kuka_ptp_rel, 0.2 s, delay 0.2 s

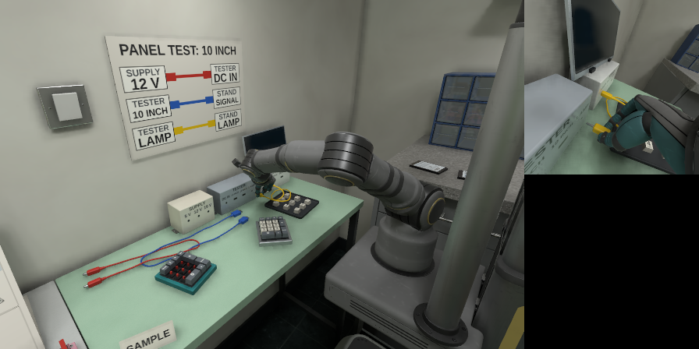R joints 105 -55 107 103 12 47 112, 522 37 45, 42 -3 -91, -7 -100 0, 3, tips 14 28 105, 13 48 105, 6 38 54. Torso joints 440. Base. Camera -71 660 481, 63 -67 -39, -73 -68 -2

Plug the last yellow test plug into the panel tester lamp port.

PTP_REL {A1 0.40, A2 -0.02, A3 0.10, A4 -0.14, A5 0.11, A6 -0.65, A7 -0.20}
GRIP(0.0)
SET_middle({middle_x -1.0, middle_y -1.0, middle_z 0.9})
